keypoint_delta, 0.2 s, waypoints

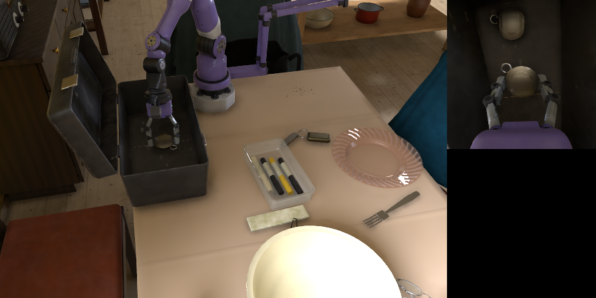R -163 698 784, 5 95 -31, -99 1 -13, 57. Camera 763, 0 68 73, 100 0 0

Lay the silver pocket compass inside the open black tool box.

R497529505485500496504499505
